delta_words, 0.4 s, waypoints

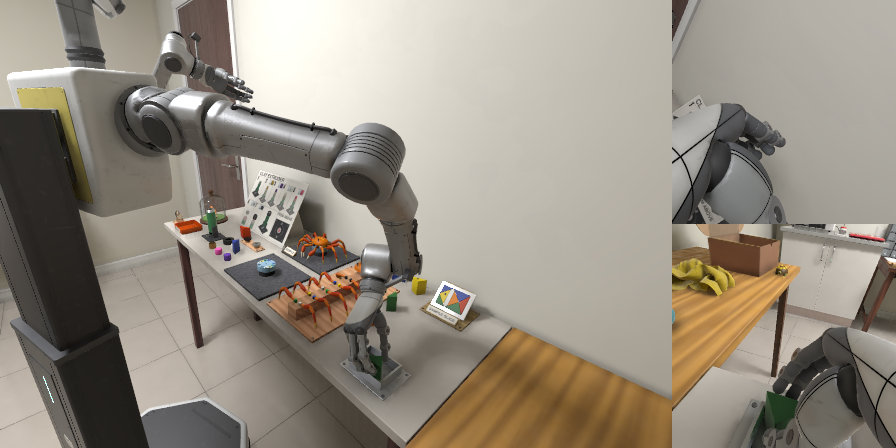R 99 524 548, 29 89 -35, -74 -2 -67, 36, tips 14 25 134, 26 76 135, 7 77 135, -11 43 69. L -323 -63 1222, 96 29 -3, 6 -31 -95, 104, tips 9 10 133, 25 -112 135, 6 -113 135, -11 -113 131. Base. Camera 570, 1 35 94, 100 -2 0

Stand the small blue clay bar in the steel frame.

R left 2 up 23 away 3 close 6t501504500i500496500m500495500r500500503 L right 0t500500500 B500500500
